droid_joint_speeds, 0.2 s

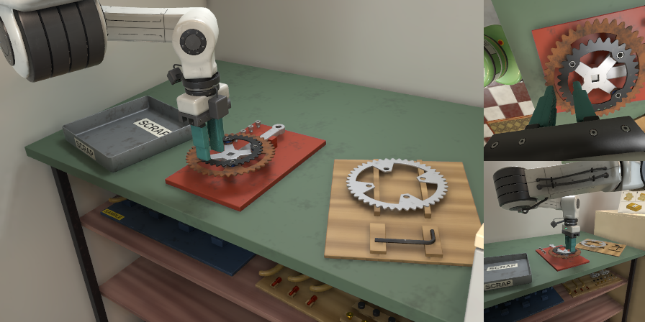R joints -88 82 103 126 -76 -84 36, 611 135 88, 0 0 -100, 97 25 0, 29. Torso joints 523. Base. Camera 131 -680 575, 49 72 -48, 80 -60 -9

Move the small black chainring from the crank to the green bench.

[0.00, -0.07, 0.09, -0.04, 0.11, 0.04, 0.02, 0.69, 0.000, 0.000, 0.000, 0.00]
